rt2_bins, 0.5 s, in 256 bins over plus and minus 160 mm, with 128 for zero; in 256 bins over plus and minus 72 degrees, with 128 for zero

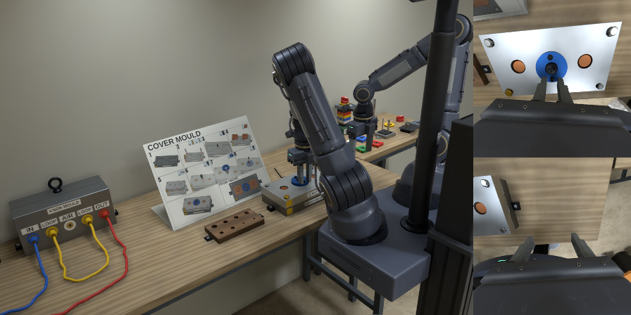R 319 -158 134, 0 0 -100, 1 -100 0, 77. L 352 83 86, 0 0 -100, -16 -99 0, 20. Base. Camera -566 901 732, 78 -47 -41, -54 -84 -7

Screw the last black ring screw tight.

0 128 128 128 128 128 128 77 131 151 154 128 127 131 115 128 128 128
